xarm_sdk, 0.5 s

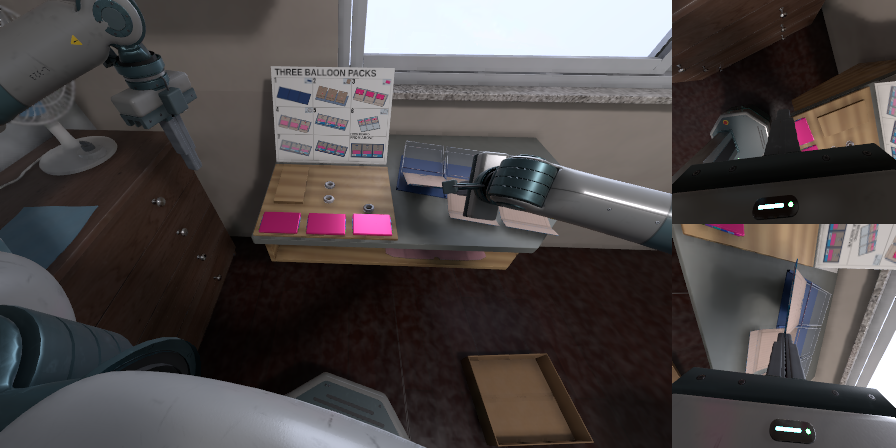R 678 -133 117, 72 10 -69, 69 9 72, 0. L 468 468 212, 1 0 -100, 100 0 1, 0. Base. Head 18 50. Camera 128 25 546, 61 19 -77, 30 -95 0
right.set_servo_cartesian([678.0, -133.3, 116.5, 133.7, -0.3, 97.7])
right.set_gripper_position(3)
left.set_servo_cartesian([468.2, 468.2, 211.9, 179.7, 0.1, 89.9])
left.set_gripper_position(0)
base.move(0.0, 0.0, 0.0)
head.move(17.6, 49.8)

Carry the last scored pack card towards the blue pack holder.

right.set_servo_cartesian([693.2, -130.3, 108.7, 133.7, 0.3, 97.7])
right.set_gripper_position(0)
base.move(-0.1, 0.1, 0.0)
